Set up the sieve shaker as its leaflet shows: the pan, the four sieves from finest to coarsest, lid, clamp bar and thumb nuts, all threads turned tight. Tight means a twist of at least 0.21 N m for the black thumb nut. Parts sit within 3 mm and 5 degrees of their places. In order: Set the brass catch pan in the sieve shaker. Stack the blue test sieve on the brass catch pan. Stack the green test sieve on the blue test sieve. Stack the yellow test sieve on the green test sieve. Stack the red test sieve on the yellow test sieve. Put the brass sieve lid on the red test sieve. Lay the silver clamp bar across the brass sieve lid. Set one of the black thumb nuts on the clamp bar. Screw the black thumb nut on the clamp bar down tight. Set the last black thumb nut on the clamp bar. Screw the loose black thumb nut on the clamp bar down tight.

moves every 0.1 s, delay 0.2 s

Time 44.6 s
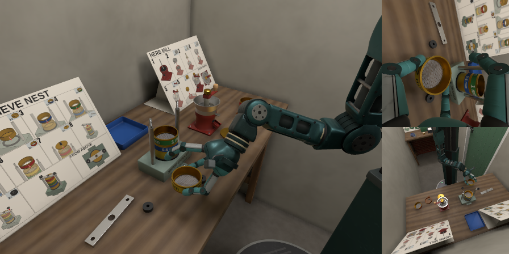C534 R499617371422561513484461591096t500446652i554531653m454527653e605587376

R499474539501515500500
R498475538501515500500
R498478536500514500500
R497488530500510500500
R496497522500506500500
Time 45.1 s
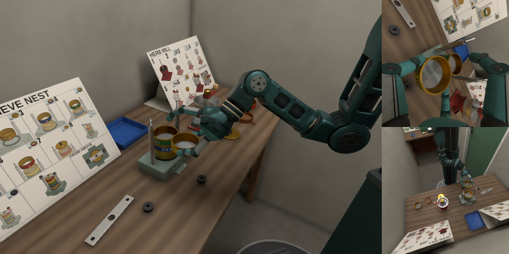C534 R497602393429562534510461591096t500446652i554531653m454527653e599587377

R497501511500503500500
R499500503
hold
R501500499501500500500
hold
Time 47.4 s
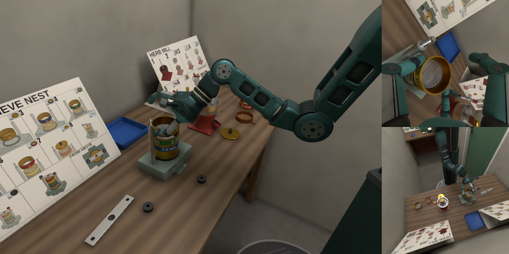C534 R480603412433561542519460589096t500446652i554531653m454527653e581584383

R500501500
R500502500
R501504500
R501505500
R500505500
R500504500
hold
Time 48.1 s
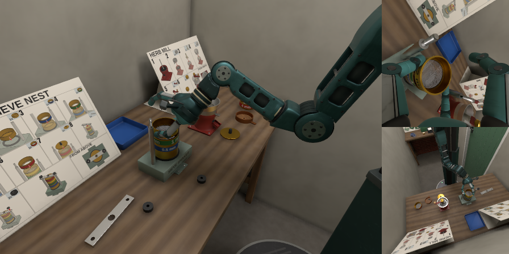C534 R481604412433561542519460589096t500446652i554531653m454527653e582584383

hold
R500500500
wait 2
Rt500500501m502499500
Rt500499500m500500501
Ri501501500m499500500
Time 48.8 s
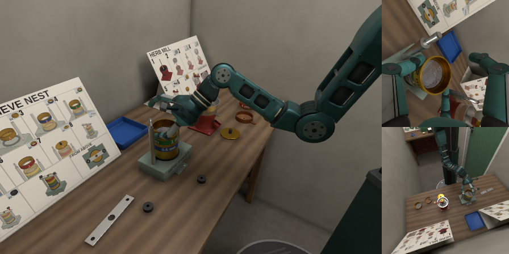C534 R481605412433561542519460589097t500446652i554531653m454527653e582584383

Rt500500499i502501500m499501500
R500501500t500499500i503502500m499501500
Rt500498500i503502500m498501500
Rt500496500m497502500
Rt500497500i501500500
R504498497t500496500i499499500m497502499
R511496493t500498501i498499500
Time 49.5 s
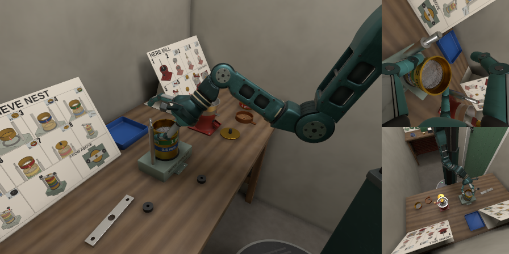C534 R481605412433561542519460589105t500441651i557533653m450529654e582584383

R518494488i497498500
R523491485i497498500
R528486483
R533481482
R536484493
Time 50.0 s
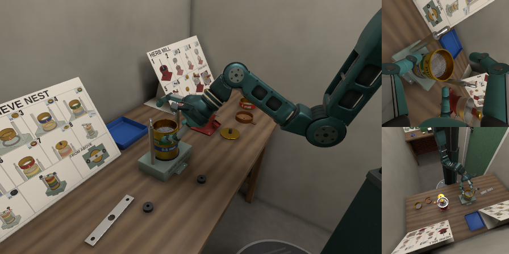C534 R489602407433561542519460589106t500438652i554531653m447530653e588585380

R537493514500501500500
R536502531500502500500
R534507538
R531509541501502499500
R531510541
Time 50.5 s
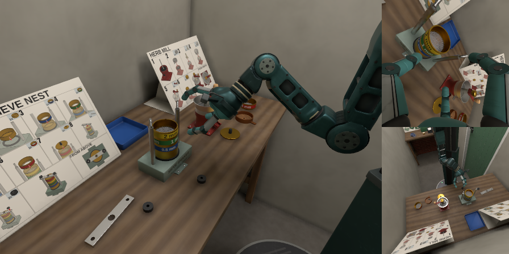C534 R508598413433561543521460589106t500438652i553531653m447530653e601587376

R531510541500502500500
R531510541500503500500
R530510542501505500500
R530510541501506500500
R531511541501507500500
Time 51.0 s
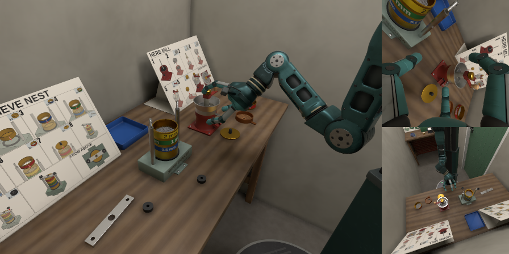C534 R524603435435561545523460588106t500438652i553531653m447530653e602587376

R530511540501508500500
R530511540501510500500
R530511540501511500500
R530511541501512500500
R529512541502513501500
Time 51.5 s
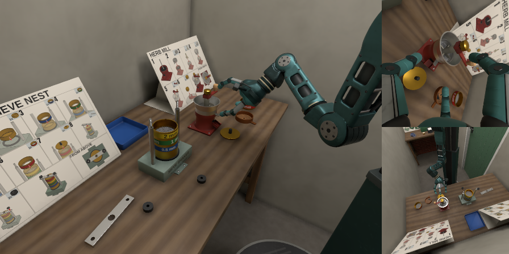C534 R540609458441559555536459584106t500438652i553531653m447530653e601587381

R529512540502514501500
R529512539501515501500
R529512540501516501500
R529512540502516500500
R529512540502515500500
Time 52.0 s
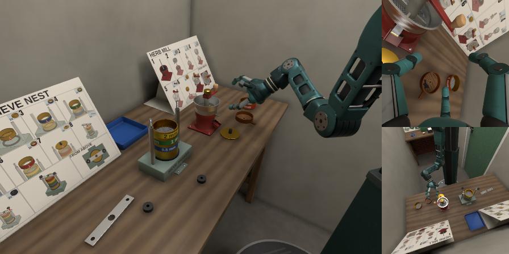C534 R556615481455557569557458571106t500438652i553531653m447530653e600586389

R529512540502515501500
R528512539501514501500
R527512537501514501500
R523509531501512501500
R516506522501508500500
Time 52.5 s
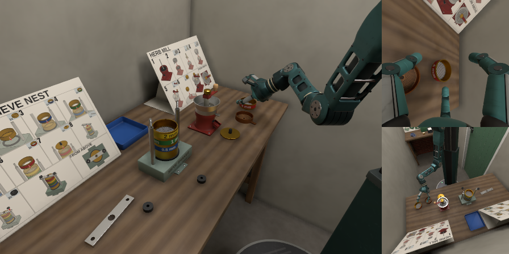C534 R571622504475554580574458552106t500438652i553531653m447530653e601583399

R509504513501504500500
R504502505500502500500
hold
hold
hold
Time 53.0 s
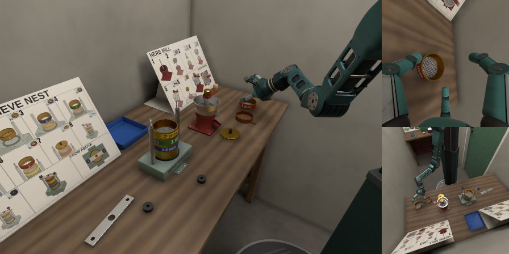C534 R577625513483553583580458543106t500438652i553531653m447530653e602581407

hold
R499507505
R498515510
R497520513
R497520513
R498517511
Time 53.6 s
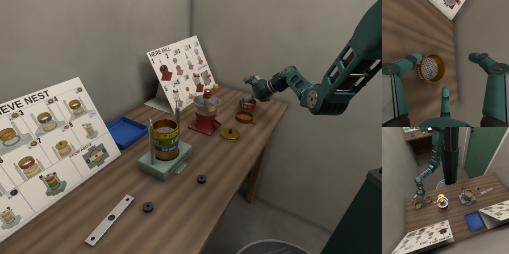C534 R577628515484553583580458543106t500438652i553531653m447530653e602580409

R499513508
R499507504
hold
R500499500
hold
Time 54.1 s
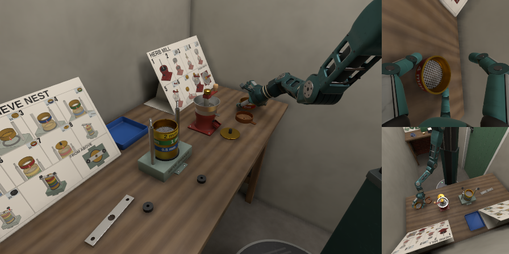C534 R576636520483553583580458543106t500438652i553531653m447530653e601576417

Rt500508500m509495500
Rm511494500
Rt500506500
Rt500504500m510495499
Rt500508499m513492498
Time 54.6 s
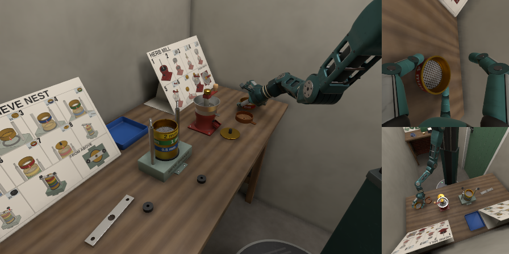C534 R576635520483553583580458543098t500444652i553531653m453527653e601576417

Rt500511499m515491498
Rt500514499m517490498
Rt500517498
Rt500519498m517490497
hold
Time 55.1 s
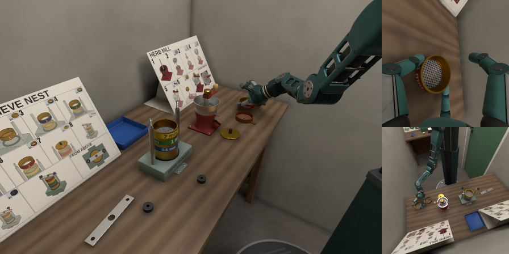C534 R576636520483553583580458543096t500444652i553531653m456526653e601576417

hold
R499488499
R497475496
R491467487500499500500
R485465477500498500500
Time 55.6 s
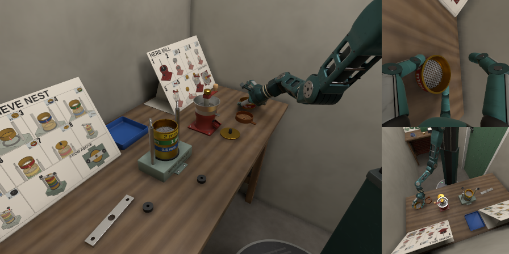C534 R576634520483553583580458543096t500445652i553531653m455526653e601577416

R479469469501497500500
R475474464501496500500
R474477462500496500500
R474476461500496500500
R473476461501496500500
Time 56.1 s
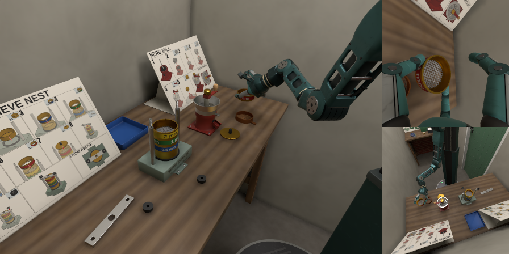C534 R567617506480553582578458546096t500445652i553531653m455526653e600583402

R473477462501497501500
R474477462500497501500
R474477461500496500500
R473478461500495500500
R473479461500495500500
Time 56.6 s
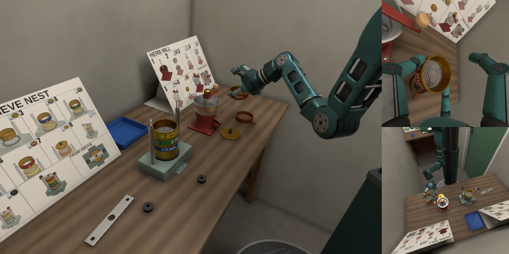C534 R553605485475553581575458551096t500445652i553531653m455526653e599586387

R472481461500494500500
R472483460500494500500
R471485459500493501500
R471487459500492501500
R470489459500490500500
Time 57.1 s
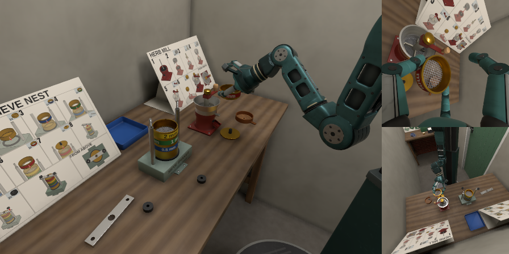C534 R539594463468553578569457558096t500445652i553531653m455526653e601587378

R470492460500489500500
R470494459500489500500
R469496459500488500500
R469498459500487501500
R469500460500486501500
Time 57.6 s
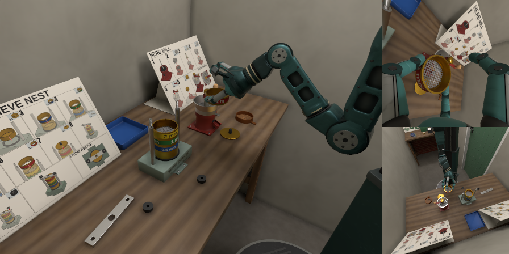C534 R524589439455553571559457569096t500445652i553531653m455526653e603587375

R469503460499486500500
R468504460499485500500
R468507461500484500500
R470508463500485500500
R477507471499488500500
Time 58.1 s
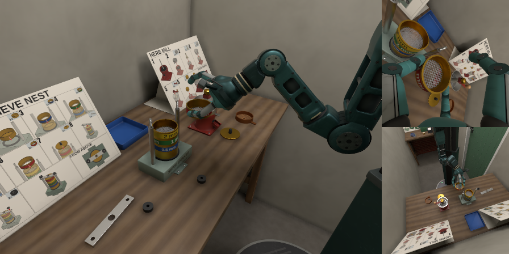C534 R507589416438553558540458581096t500446652i553531653m455526653e601587376

R485505480499491500500
R493503491
hold
R500500500500499500500
hold
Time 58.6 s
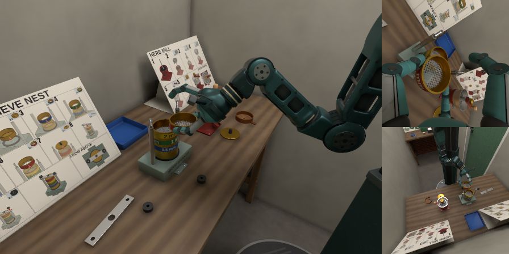C534 R496593402429553545524458588096t500446652i553531653m455526653e598587377

hold
hold
hold
R492500506
R482500513500500501500
R475502518
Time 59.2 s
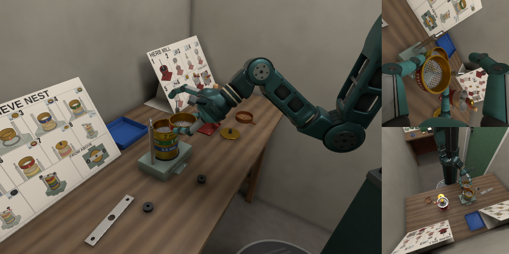C534 R496593402428554544523458588096t500446652i553531653m455526653e598587377

R473503519500500501500
R477504516
R484504511
R492504506
R498503502
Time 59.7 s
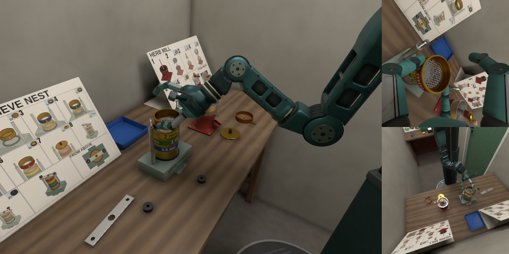C534 R483594411427553544523458588096t500446652i553531653m455526653e587585381

R500502500
R500501500
hold
hold
R500501500
R500502500
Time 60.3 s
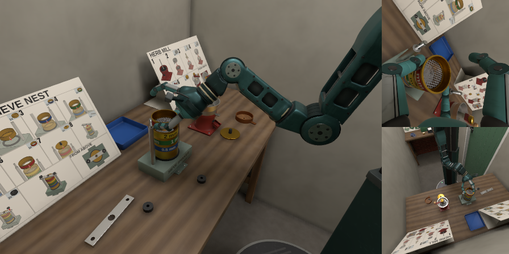C534 R482596412427552544523458588096t500446652i553531653m455526653e585585382

R501503500
R501504500
R500505500
R500505500
hold
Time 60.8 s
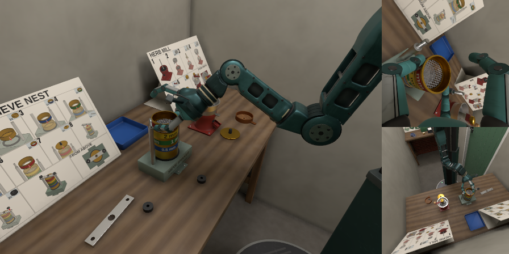C534 R482598412427552544523458588096t500446652i553531653m455526653e586585382

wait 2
Rt500501500m502499500
Rt500501500m500500501
Rt500499500i501501500m499500500
Rt500499500i502501500m499500500
Rt500498500i503502500m499501500
Rt500498500i503502500m498501500
Rt500496500m497502500
Rt500497500i501500500
Rt500497500i499499500m496502500
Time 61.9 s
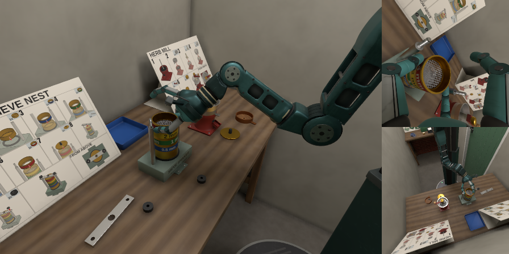C534 R482598412427552544523458588104t500441652i556533653m451528653e586585381

R502499498i497499500
R508497494i497498500
R516495490
R522492486
R525488483
R528483481
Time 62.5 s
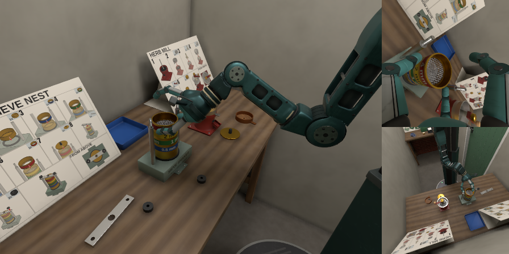C534 R485597409427552544523458588106t500438652i554531653m447530653e589586380

R528482481
R521485485
R513490491
R506496496
hold
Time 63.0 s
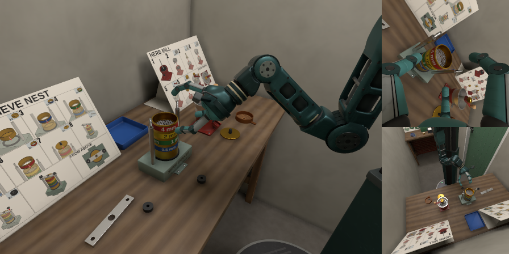C534 R499589401427552544523458588106t500438652i554531653m447530653e600587376

hold
hold
hold
R509501507498504499500t500504500i497498499m502499499
R519502514496509497500t500510500i493496499m507496499
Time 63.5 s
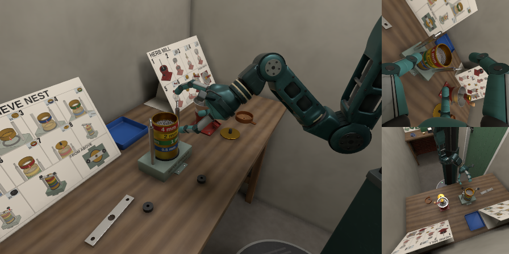C534 R501588400427552544523458588106t500438652i554531653m447530653e601587376

R527505520494512495500t500512500i490494500m510494500
R532508525493513493500i489494500m511494500
R534513528493514493500t500505500i489494500m511494500
R534516530494514494500t500505500i490494500m510494500
R533520530494512494500t500510500i490494500m510494500
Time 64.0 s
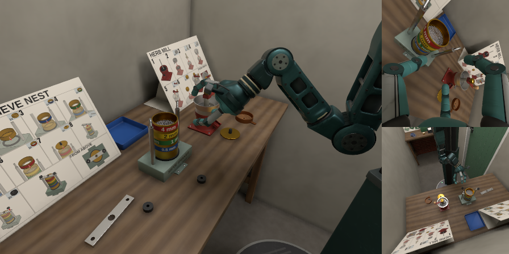C534 R513591410441562551536464586082t500450652i543525652m458524652e604587375

R531524529495510495500t500512500i490494500m510494500
R529528529496509496500t500512500i490494500m510494500
R527530529497508496500t500512500i490494500m510494500
R525532528497506497500t500512500i490494500m510495500
R524534527497505497500t500511500i496498500m504497500
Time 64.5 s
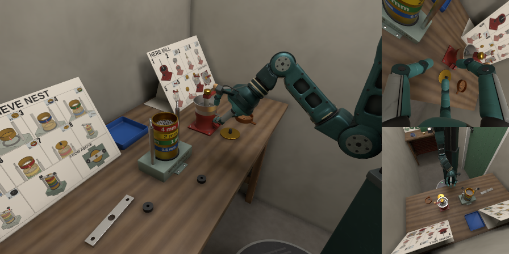C534 R530604427458572555549468581049t500465652i528516652m473516653e608586371

R523534527498505497500t500505500i496498500m504498500
R522534527498505497500t500502499i497498499m503498499
R521533526498505498500t500506497i490494496m511494496
R520530524498504498500t500501499i499499499m502499499
R516522518499503498500t500505499i495497498m506497498
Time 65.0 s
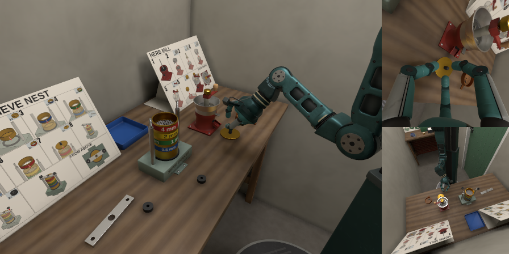C534 R543623442467577554555469577029t500476652i520511652m481511652e607586369

R510514512t500498502i504502502m495503502
R505507505500501499500t500500501i499500500m501500500
Rt500498501i504502502m495503502
R500500500
hold
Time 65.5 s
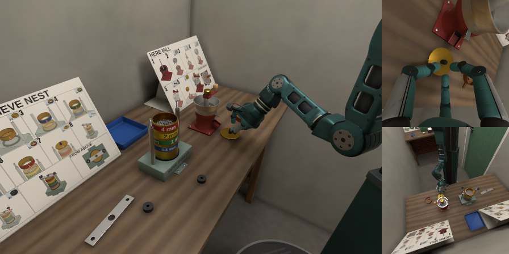C534 R549632449470578555557469576023t500479652i517510651m484509651e604587372

hold
R497506505
R495511510499500500500
R494514513
R495514512
R495512510
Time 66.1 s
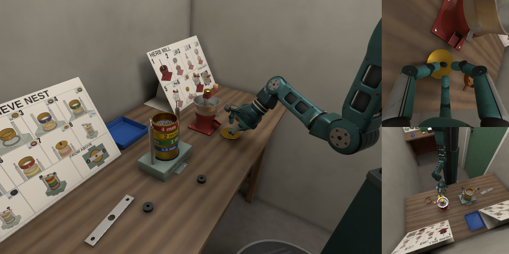C534 R547635452471579554557469576028t500478652i519511652m481511652e603587374

R497509506
R498504503
hold
Rt500499501
hold
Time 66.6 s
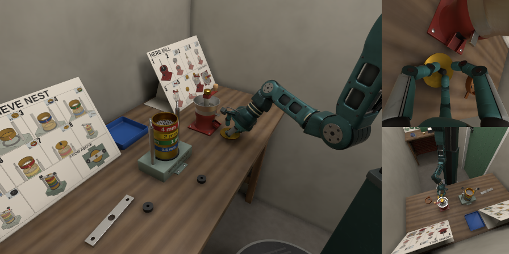C534 R545640456471579554557470576027t500479652i519511652m481511652e601587379

Rt500501501i498499500m502499500
Rt500507500i493496500m507496500
Rt500510500i490494500m510494500
Rt500503499i497498499m504498499
R500500501t500506497i493496496m508495495
Rt500509495i490494493m512493492
Rt500510495i490494494m512493493
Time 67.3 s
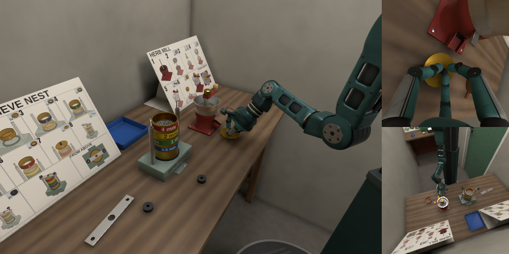C534 R545640456471579554557470576014t500485652i512507652m486508653e601587379

hold
Rt500506497i497498498m508495496
hold
Rm508495496
R500498500m508495496
R499487498500499500500
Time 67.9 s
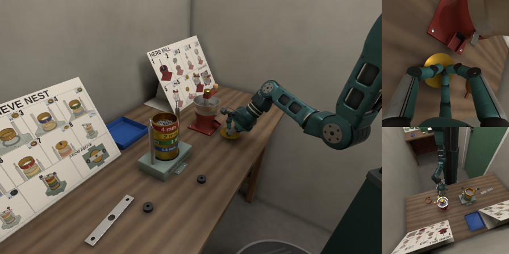C534 R545640456471579554557470576010t500486651i509505650m487507652e601587379

R498475494500498500500
R493468483500494500500
R487467471500489500500
R480470463500487500500t500508497i495497498m509493495
R476474461500489500500t500509496i494496497m511493494
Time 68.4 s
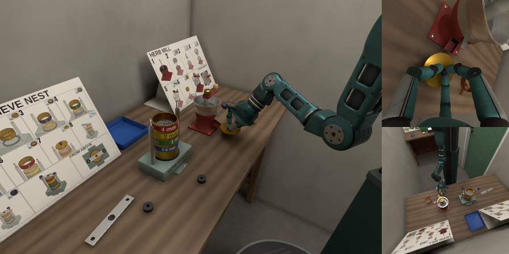C534 R544631452468579553554470578010t500486651i509505649m487507652e602587377

R472472464500493500500t500510495i493495496m511492493
R470468468m511492494
R468465472499502501500m511492493
R467464475500504501500m511492494
R467463475500504500500m511492494
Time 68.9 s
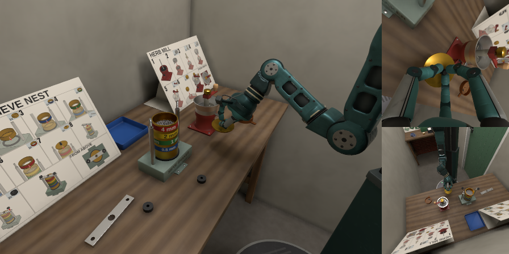C534 R531615432461579547541469586009t500486652i509505650m487507652e603587375

R467463474500504500500m511492494
R466466474499503500500m511492494
R465470473m511491493
R463478470500496501500i494495496m511491493
R463488469500491501500i494495496m511491493
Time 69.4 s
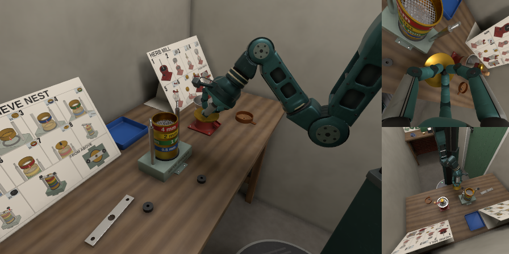C534 R514595418465579550547469582009t500486651i509505650m487507652e589586382

R470497475499490500500i494495496m510491494
R478502483499491500500i494495496m510491494
R489503491500494501500t500508496i496496497m508492495
R497501497t500506497i498498498m506493496
Ri498498498m506493496
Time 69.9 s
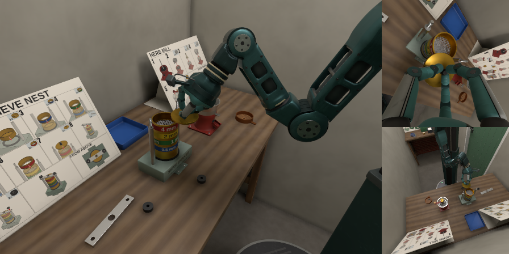C534 R497590403459579545537469588009t500486651i509505649m487507652e576582382

Rt500507497i498497498m506493496
Ri497497499m506493496
Ri497497499m506493496
Ri497497499m506493496
Ri497497498m506493496
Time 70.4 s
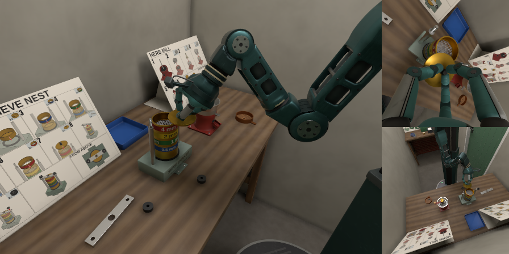C534 R496590402457579544535470589010t500486652i509505649m487507652e576582382

Ri497497498m506493496
Ri497497498m506493496
R499500501i498497498m506493496
R492501506500500499500i498497498m506493496
R483502511499500499500i498497498m506493496
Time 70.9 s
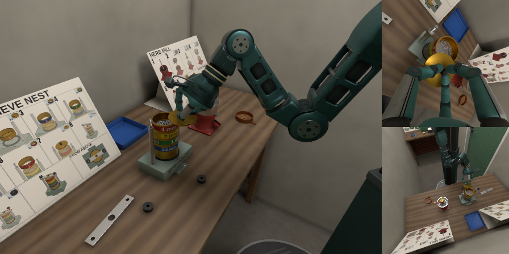C534 R496590402457579544535470589010t500486652i509505650m487508652e576582382

R476503516499500499500i498497498m506493496
R474504517499500499500i498497498m506493496
R478504514t500508496i497497498m506492496
R485504510500500499500t500509496i496496498m508491495
R492503506t500508496i497497498m506492495
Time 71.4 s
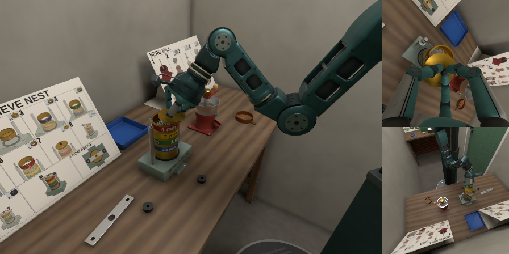C534 R487591408459580543535470589010t500486652i509505649m487508652e568579385

R497503502i498497499m506492496
Ri498497499m506492496
Ri498497499m506492497
R500500500i498497498m506492496
Ri498497498m506492496
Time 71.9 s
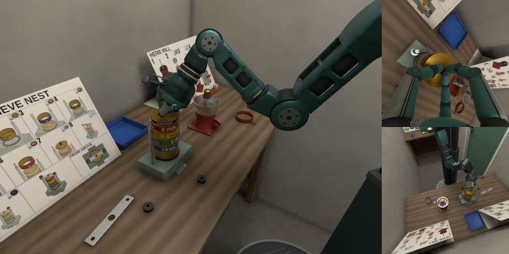C534 R482593411459581543534470589010t500486652i509505650m487508652e565577386

Ri498497499m506492496
Ri498497499m506492496
Ri498497499m506492496
R501501500i498497498m506492496
R501503500i498497498m506492496
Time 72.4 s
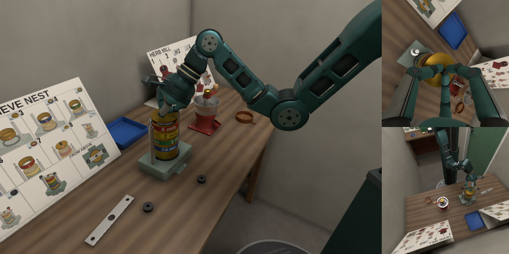C534 R482593411459581543534470589010t500486652i510505650m487508652e565577386

R500504500i498497498m506492496
R500505500i498497499m506492496
R500505500i498497499m506492496
R500504500i498497499m506492496
Ri498497499m506492496
